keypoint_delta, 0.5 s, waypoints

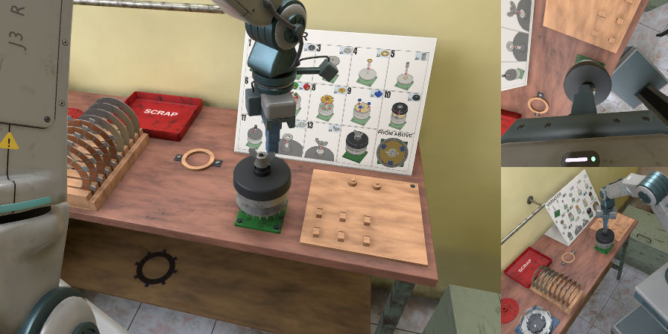R 30 417 555, -1 100 0, 17 1 -98, 0. Camera 578, -1 64 77, 100 2 0

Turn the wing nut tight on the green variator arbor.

R468500474503500499500500498
